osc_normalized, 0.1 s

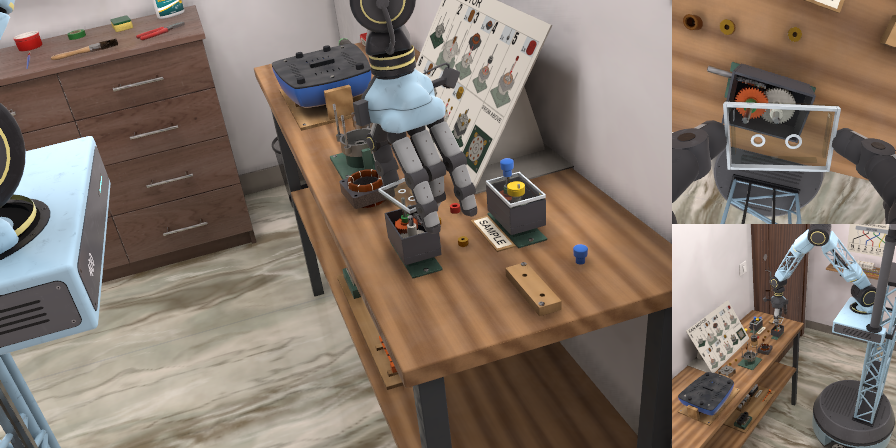R 587 122 129, 1 -2 -100, 25 -97 2, 80, tips 0 -55 176, 30 95 176, 0 48 178, -30 95 177. Camera 345 -730 615, 12 85 -51, 96 -24 -16

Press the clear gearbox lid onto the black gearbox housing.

[-0.006, 0.019, -0.010, 0.000, -0.001, -0.079, 0.15, 0.000, 0.000, 0.000, 0.000, 0.000, 0.000, 0.000, 0.000, 0.000, 0.000, 0.000, 0.000]
